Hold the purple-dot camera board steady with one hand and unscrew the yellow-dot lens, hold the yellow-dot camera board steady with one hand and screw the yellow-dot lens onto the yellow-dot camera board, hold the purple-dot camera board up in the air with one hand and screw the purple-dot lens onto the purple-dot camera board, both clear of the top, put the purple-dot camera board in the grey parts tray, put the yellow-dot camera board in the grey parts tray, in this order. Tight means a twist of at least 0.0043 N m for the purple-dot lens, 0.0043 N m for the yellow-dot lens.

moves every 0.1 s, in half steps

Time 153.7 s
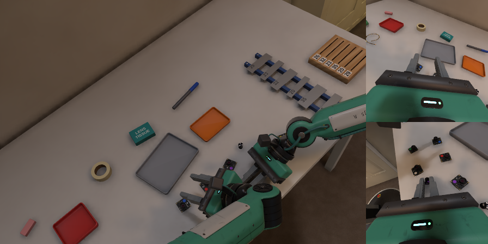C555 R514716336430558458449501586013e640651362 L479694330422546544549500587043e465621250

R500476500501502496500
R497462500501502490500
R493448505500502473500
R491440510500504452500
R490434518503510433500e399356485
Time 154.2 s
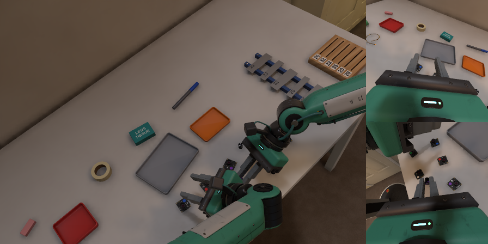C555 R513704339445573460453513588013e633635363 L479693330422545543549500587043e465621250

R490430523507514423500e378352466
R492426527511518419500e368372450
R493422529515520417500
R493420529521522419500
R493418529527522422500e359456423
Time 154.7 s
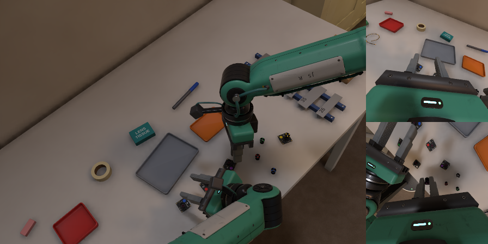C555 R511684347502597476486524596013e601604350 L479693330422546544549500587043e465621250

R493418529531522423500e362486420 L507498504
R492422527533520430500e365504415 L518496513
R494430522531516442500 L537496528
R498448514523512459500 L558498543
R501470508514506475500 L573508557
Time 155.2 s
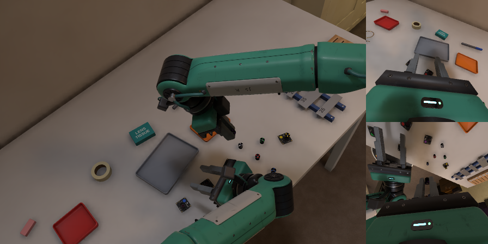C555 R509668352546589494508503600013e573602331 L485693336422546544549499587043e470622256

L582520562e573530568
R503498500 L579536562499500501500e576540565
L577548558e576554559
L565550547e564558546
L546540533e552542532
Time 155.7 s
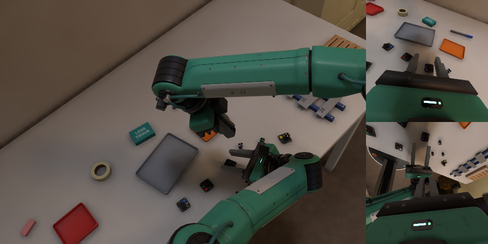C555 R509666353550586496509500600013e570603328 L506704353422546543548501588043e489633271

L525524520e529526518
L512510508
hold
hold
hold
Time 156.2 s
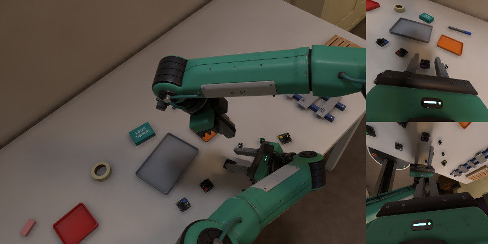C555 R509667353550586496509500600013e570602329 L508707355422545543549500587043e493637274

L500508497
L501522496
L503532497
L501534499501502499500
L501528499
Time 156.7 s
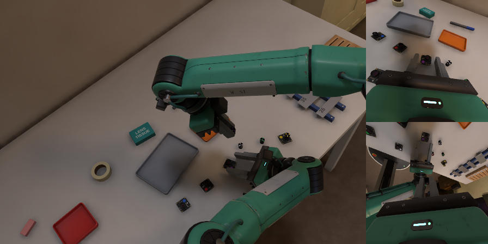C555 R509666353550587496509500600013e570602329 L508713354422546544549500587043e493641274

L500520497
L500512497
L500508497
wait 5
L501498499
hold
hold
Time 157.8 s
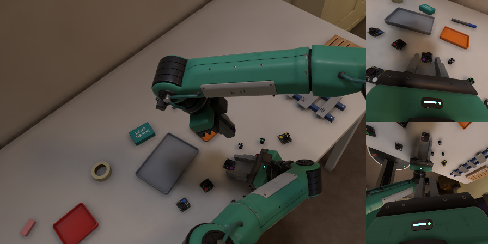C555 R509666353550587496509500600013e570602329 L508716354423546544549500587043e494643274

L501498499500500500480
hold
hold
hold
R499498489 L501494499
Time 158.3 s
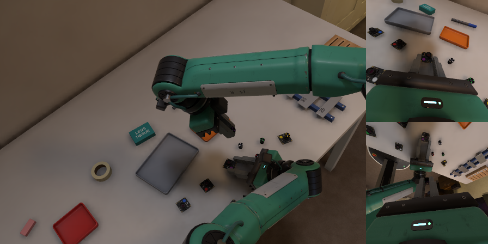C555 R509666353550587496509500600013e570602329 L508716354423546544549500587031e494643274

R497500476500502500500 L501486499500500500490
R493508459 L501472496
R492522445 L501458493
R497534446 L505442483
R507542458500502500500 L509426465
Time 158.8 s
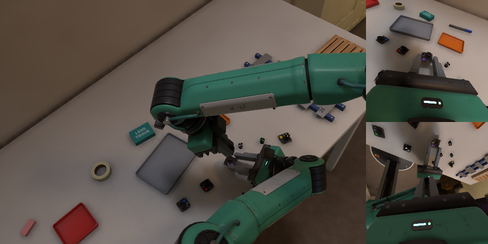C555 R507672342550586495510500600013e569601328 L509706352423546544550500587031e492638273

R515544474 L515420444
R519544482 L518424425e475438480
R518536486 L518440425e491430486
R515526489 L515460441e499446492
R510512495 L509480465e503472497
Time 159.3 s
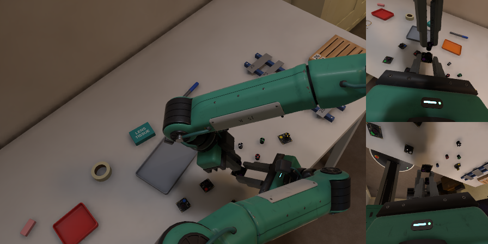C555 R511681338550587495510500599013e571603330 L513692337423546545550499587031e487621269

R504506498 L503494484e499498499
Le501502501
hold
hold
R501502496
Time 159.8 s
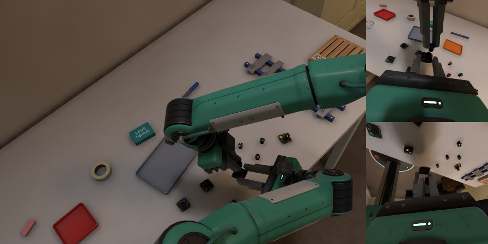C555 R511682338550586495510500599013e571603331 L513691335423546544549500587031e487620269

R501506496497500500500
R500512497494500500500
R501516499493500502500
R501514499493500502500
R500510497
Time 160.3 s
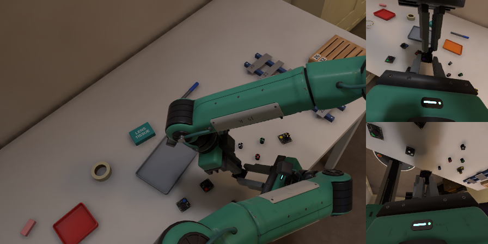C555 R511686338549587490510505599013e571606332 L513691336423546544549500587031e487620269

R500506497
R501506496
hold
R501502499500502500500
R501500499500516500500
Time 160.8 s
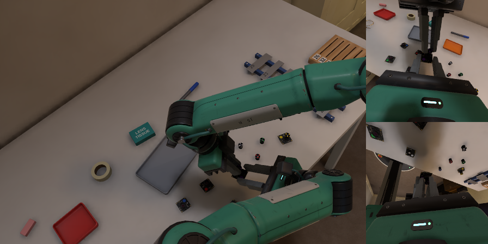C555 R511687338549586489512505599013e571607332 L513691335423546544549500587031e487620269

R501500499500530500500
R501500499499536499500e510528519 L501496499501500501500
R501500499499538499500
R503500500500538500500
R501498499500540500500
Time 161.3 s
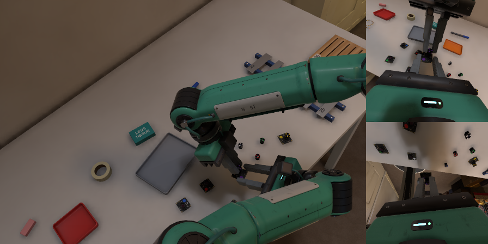C555 R511687338544586474543506590013e574610337 L513691336423546544549500587031e487620269

R503498497500538500500
R501500499501538499500 L501498499
R501500499500538497500
R501500499499536499500e520518520
R501498499500522500500
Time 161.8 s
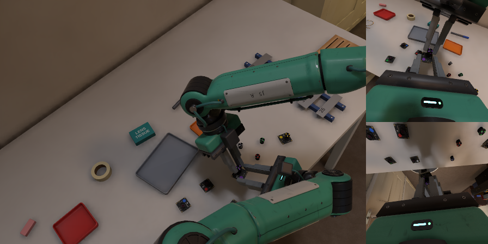C555 R511687339534585461569505572013e579612341 L513691336423546544549500587031e487621269

R503498497500508500500
hold
hold
R500498497500500500505
hold
hold
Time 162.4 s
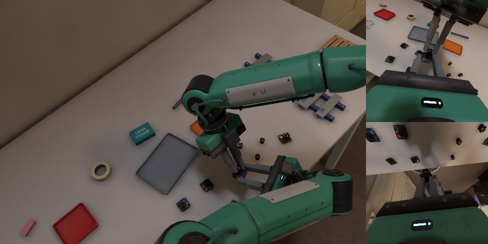C555 R511687339533585460572505570013e580612342 L513691336423546544549500587031e487621269

hold
hold
hold
R501498499503500503503
R503496497515500513500
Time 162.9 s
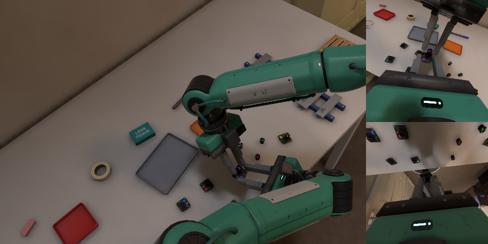C555 R511688339531587461571505570021e581612342 L513691336423546544549500587031e487621269

R504492496528502525500e552462520
R507490495537502533500e564454522
R505494497539502535500e557448511
R503496497537502533500
R501496496534502531500
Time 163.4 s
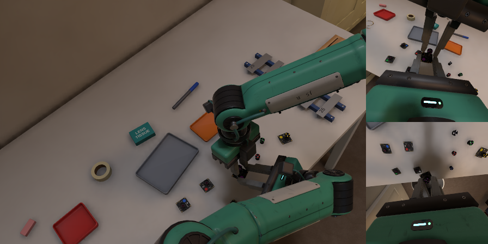C555 R512686338504600492571503570021e595598345 L514691336423546544549500587031e487621269

R501498496521500519500
R501498499507500507500
R500498500501500501500
hold
hold
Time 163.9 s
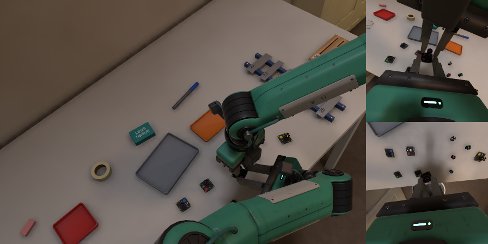C555 R512686338498600498571503570021e598593344 L513691336423546544549500587031e487621269

hold
R500498497500454500497
R500498497501408501500
R499498499503388503500e505532518
R499496499503390503500
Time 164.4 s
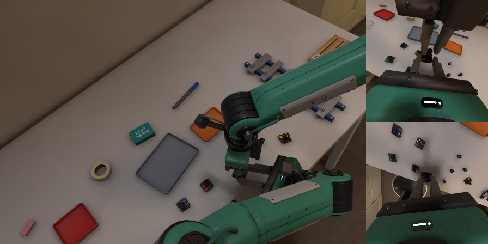C555 R512686338498600499517502599021e599597347 L513691336423546544549500587031e487621269

R500496497501388501500
R500500497501386501500e504534517
R499500499500388503500
R500500497500388503500
R500500497501388501500e499528510
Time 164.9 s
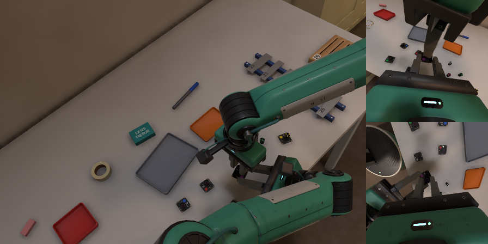C555 R512686338499600498424500565018e601605351 L513691336423546544549500587031e487620269

R500500497503394503500
R498498496501432501500
R501498499500482500497
R500498497499546499496
R500498497499596499500e491480489
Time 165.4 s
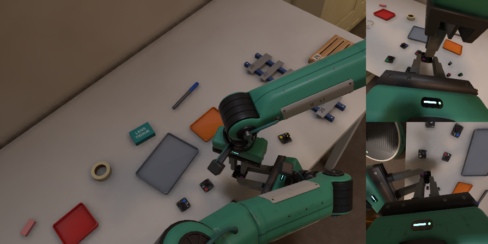C555 R512687338499600498414500552014e601608352 L514691336423546544549500587031e487620269

R500498497500618497497
R500498497500622497500
R501498499500624497500
R501498499500624497496e486472482
R503498497500622497509
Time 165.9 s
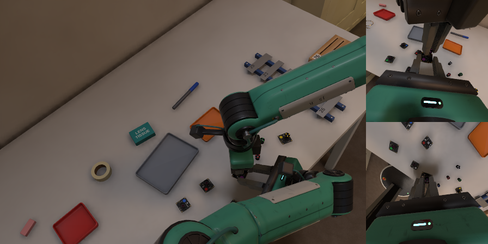C555 R512687338499600499508501600013e599600348 L514691336423546544549500587031e487621269

R501498496500622497500
R501498496498622496500e483470477
R501500496498622496500e485482484
R501498496500624497500e490492491
R501498496500622497500e496506502
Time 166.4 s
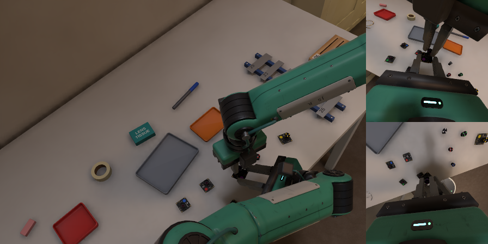C555 R512687338499600499593501537013e597593344 L513691335423546544549500587031e487621269

R501498496497622497500
R500500494497622497500e494504500
R500498494500622497500e494502498
R500500494500614497500e497510503
R500498494499574499500
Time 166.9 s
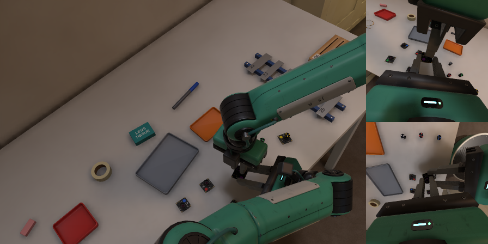C555 R512687338499600499578500438013e597593343 L513691335422546544549500587031e487621269

R501498496499520499510
R501498496500456500504
R500498497500406503497
R499496499500382503500
R500496497500376503500
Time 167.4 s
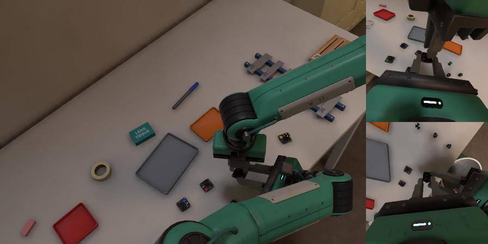C555 R512686338500600499600500494021e599598346 L513691336423546544549500587031e487621269

R500496497500376503497
R500498497500376503500
R501498499502376504500e504530514
R500498497502378504500
R500498497502378504500
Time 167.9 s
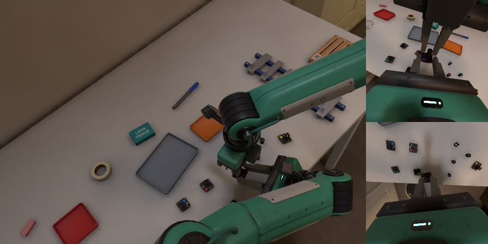C555 R512686338499600499549501587018e601606351 L513691336423546544549500587031e487620269

R500498497501378501500
R501500499501376501500e501526508
R500498497500378503500
R500498497500378503500
R500500497502378504500e502524507
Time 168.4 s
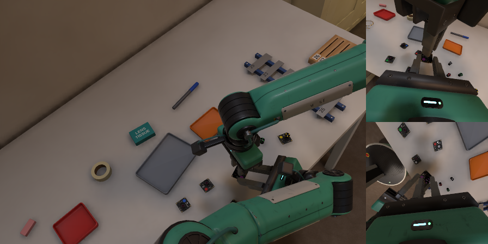C555 R512686338499600499444501583018e602613353 L513691336423546544549500587031e487620269

R500500497502378504500
R500498497500384503500
R500498497501426501500
R501500499500480500497
R501498499501546499496e496490496
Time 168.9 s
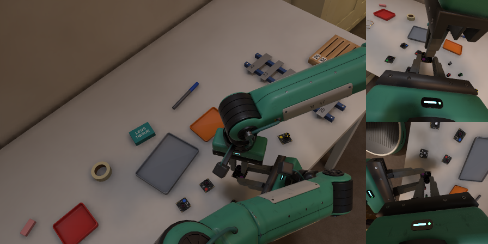C555 R512687338499600498406500535014e603616355 L513691336423546544549500587031e487621269

R501498499500594497500
R500498497500618497497
R500498497499624499500e495482493
R500498497499624499496
R501498496500624497509
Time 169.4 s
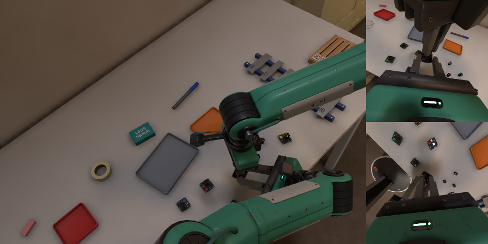C555 R512687338499600499486501599013e602611353 L514691335423546544549500587031e487621269

R501498496498622496500e491478489
R501498496498622496500
R501498496500622497500
R501498496500622497500
R501498496499624499500e488476487
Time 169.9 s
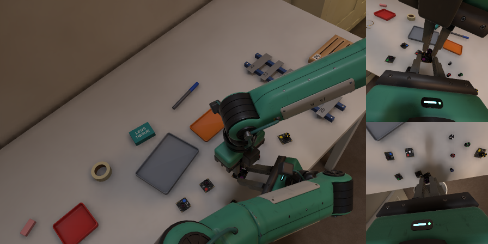C555 R512687338499600499582501557014e601605350 L514691335423546544549500587031e487621269

R500498494498622496500
R500498494498622496500
R500500494500622497500
R501500496499622499500e486470480
R501498496499614499500
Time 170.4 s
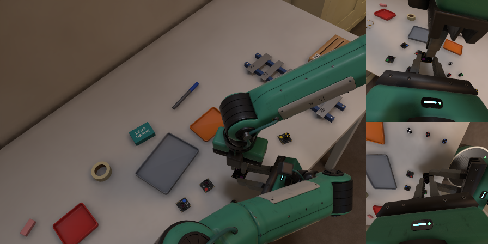C555 R512687338499600499588500452014e598597346 L513691335423546544549500587031e487621269

R500498497499574499500
R498498496
R498498496500504500500
hold
hold
R501498496500450500510
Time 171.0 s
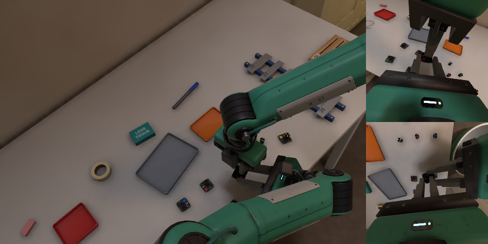C555 R512687338499600499574500433013e597594344 L513691335423546544549500587031e487621269

R501498496500400503504
R500498497500376503500
R500496500500376503500
R500496497500378503500e504532517
R500498497502378504500
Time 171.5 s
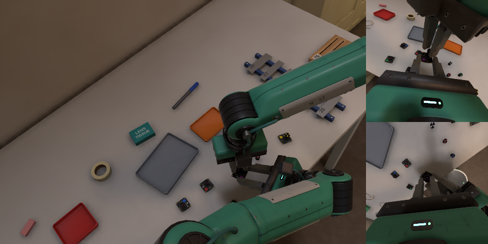C555 R512686338499600498596501528017e600602349 L513691336423546544549500587031e487620269

R500498497502378504500
R501498499502376504500
R501498499503376503500
R500498497501378501500e499526507
R500498497500378503500
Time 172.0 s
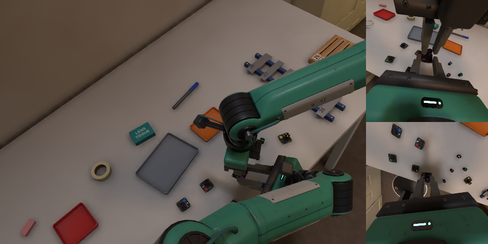C555 R512686338499600499517501599017e602609352 L514691336423546544549500587031e487621269

R500500497500378503500
R500500497502378504500e499524507
R500500497502378504500
R500500497500378503500
R500500497501386501500
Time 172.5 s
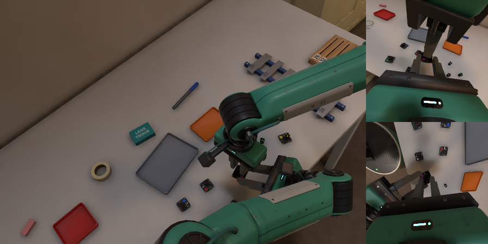C555 R512687338499600498419500559017e603615354 L513691336423546544549500587031e487620269

R499498499501426501500
R500496497501480501497e496502499
R501498499500544500496
R501498499499594499500e494486495
R500498497498618496497
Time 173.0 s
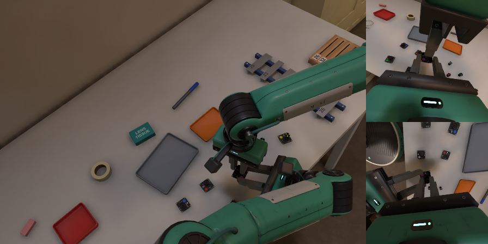C555 R512687338499600499414500551014e603615354 L513691336423546544549500587031e487621269

R500498497498624496500
R500498497500622497496e494480492
R501498496500622497509
R501498496500622497500
R501498496498622496500e491478489
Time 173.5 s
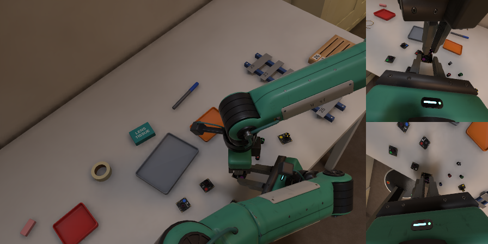C555 R512687338499600499518501598013e602609352 L514691335423546544549500587031e487621269

R501500496498624496500
R501500496498622496500
R501500496500622497500
R501498496500622497500e489474485
R500498494499622499500
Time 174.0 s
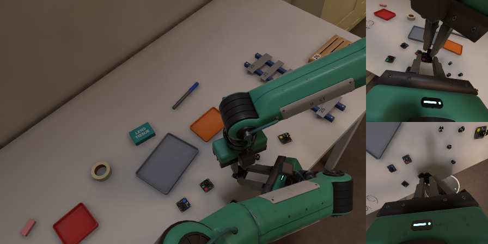C555 R512687339499600499596501527013e600602349 L514691335423546544549500587031e487621269

R500498494497624497500
R500500494497624497500e483472480
R500500494498614496500
R500498494500572497500
R500498494500520500510
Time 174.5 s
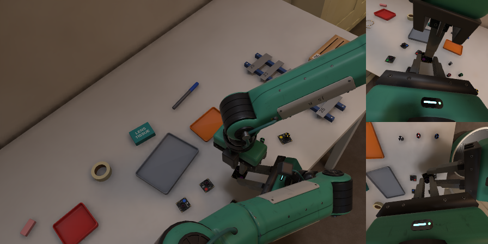C555 R512687338499600499576500435013e598595344 L513691335423546544549500587031e487621269

R500498497499454501504
R500498497500404503500
R501498499500382503500
R501496499503378503500
R500496497502378504500e505530515
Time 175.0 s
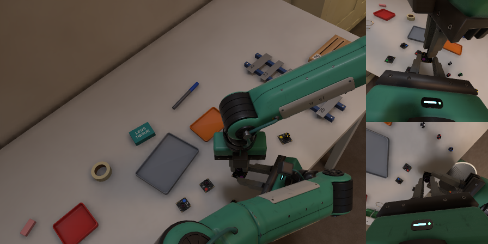C555 R512686338499600498600501506017e600601349 L513691336423546544549500587031e487621269

R500498497502378504500
R500498497502378504500
R500498497501378501500
R500498497501376501500e499530510
R500498497502376504500
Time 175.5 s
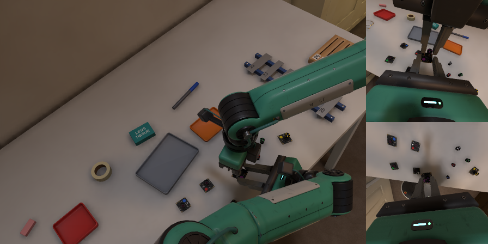C555 R512686338500600499538501592017e601608352 L513691336423546544549500587031e487621269

R500498497502378504500
R501500499500378503500e499524507
R500500497500378503500
R500500497502376504500
R500500497502376504500
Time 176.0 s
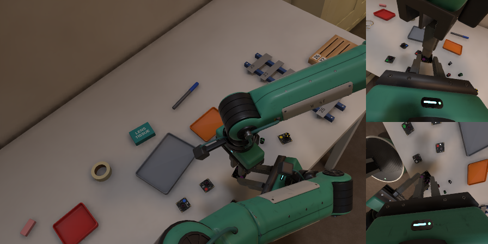C555 R512687338499600498434501575017e602614354 L513691336423546544549500587031e487620269

R501498499501386501500e497518503
R501498499501426501500
R500496497500480500497
R500498497499546499496
R500500497500596497500
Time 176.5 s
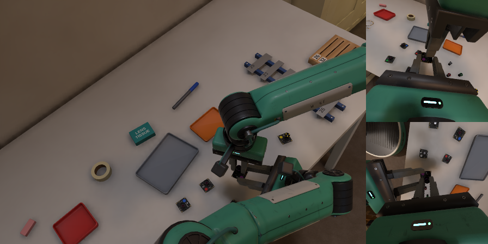C555 R512687338499600498409500542014e603616355 L513691336423546544549500587031e487621269

R500498497500620497497e493484493
R500498497500622497500
R500498497500622497500
R501498496500622497496e492478491
R501500496500624497509
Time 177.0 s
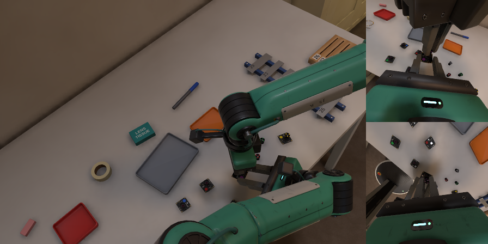C555 R512687338499600499496501600013e602611353 L514691336423546544549500587031e487621269

R501498496498622496500
R501498496497622497500e491478489
R501500496499622499500
R501500496500624497500
R500498494498624496500
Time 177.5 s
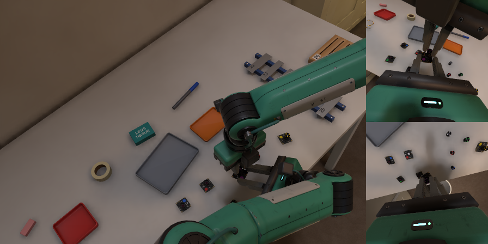C555 R512687338499600499588502547013e601604350 L514691335423546544549500587031e487621269

R500498494498622496500
R500500494498622496500e485472481
R500500494497622497500
R500498494499614499500
R501498496500574497500
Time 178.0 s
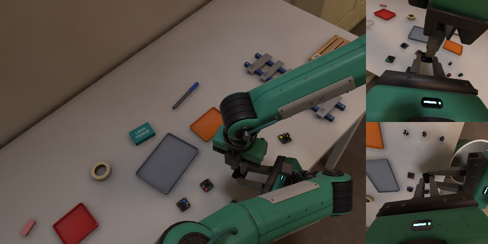C555 R512687338499600499583500444014e598596346 L513691335423546544549500587031e487621269

hold
R500500497500504500500
hold
hold
R500498494499450501510
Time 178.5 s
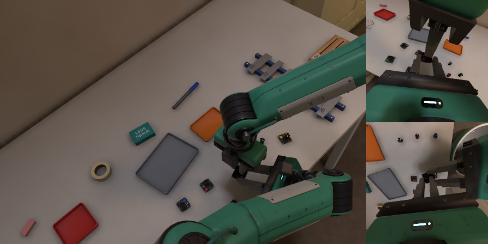C555 R512687338499600499577500436013e598595345 L513691335423546544549500587031e487621269

R500496494500402503504
R500496497500380503500
R500496500502378504500e504532517
R501498499502378504500
R500498497502378504500
